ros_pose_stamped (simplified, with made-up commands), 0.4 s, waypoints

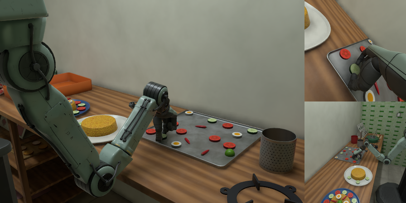R 631 -63 4, 0 0 -100, 99 16 0, 20, tips 22 28 129, 23 82 131, 8 53 85, -13 49 75. Base. Camera -354 -586 547, 82 47 -33, 49 -87 -4
pose: {position: {x: 0.6306, y: -0.0627, z: 0.0042}, orientation: {x: -0.650, y: -0.760, z: 0.003, w: 0.000}}
gripper: {position: 0.0201}
thumb: {thumb_x: 0.0219, thumb_y: 0.0282, thumb_z: 0.1288}
index: {index_x: 0.0227, index_y: 0.0821, index_z: 0.1305}
middle: {middle_x: 0.0079, middle_y: 0.0526, middle_z: 0.0846}
ring: {ring_x: -0.0134, ring_y: 0.0494, ring_z: 0.0754}
base: {forward: 0.0000, left: 0.0000, turn_left: 0.000}

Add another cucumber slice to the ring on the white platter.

pose: {position: {x: 0.6262, y: -0.0546, z: 0.0205}, orientation: {x: -0.663, y: -0.749, z: -0.004, w: 0.006}}
gripper: {position: 0.0180}
thumb: {thumb_x: 0.0219, thumb_y: 0.0292, thumb_z: 0.1282}
index: {index_x: 0.0226, index_y: 0.0799, index_z: 0.1299}
middle: {middle_x: 0.0079, middle_y: 0.0525, middle_z: 0.0849}
ring: {ring_x: -0.0133, ring_y: 0.0495, ring_z: 0.0753}
base: {forward: 0.0002, left: 0.0000, turn_left: 0.000}
